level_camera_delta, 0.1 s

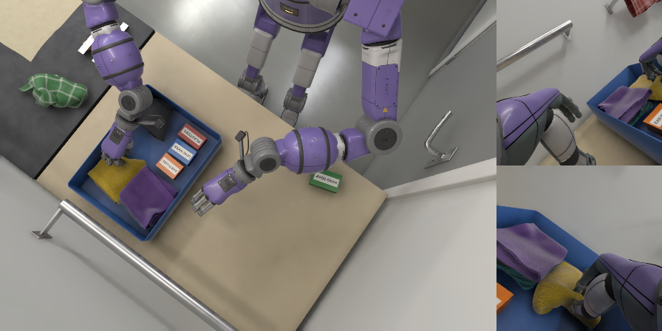R -373 1253 209, -15 97 -20, -57 -25 -79, 8, tips 15 35 124, 21 58 125, 4 59 125, -12 57 121. L -110 1165 88, -34 91 -25, 73 42 53, 66, tips 15 -6 124, 21 -87 125, 4 -87 125, -13 -87 122. Base. Camera 1302, 0 99 15, 100 0 0

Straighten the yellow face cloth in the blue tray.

R496485494506500496513t500490499i499509499m500507500r500508500 L500500500500500500501t500500500i500500500m500500500r500500500 B500500500
